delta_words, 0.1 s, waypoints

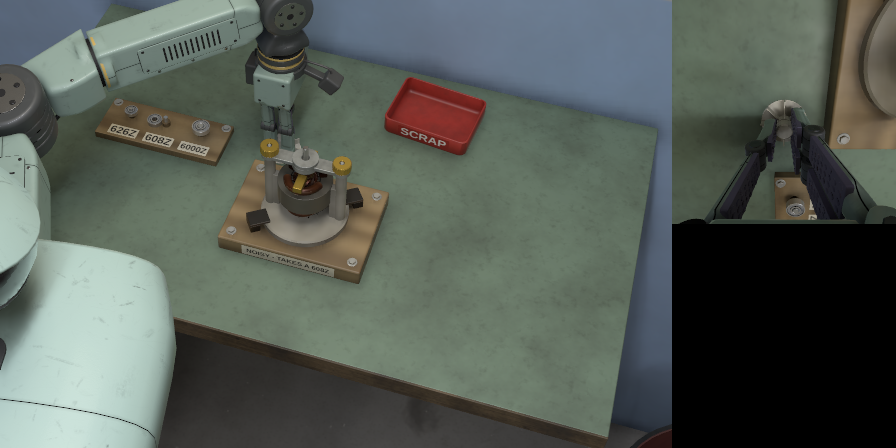R -45 1132 1083, 0 100 0, -29 0 -96, 15. Base. Camera 1166, 2 78 63, 100 -3 0

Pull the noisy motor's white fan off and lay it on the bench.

R down 1 ccw 1 close 15 B500500500
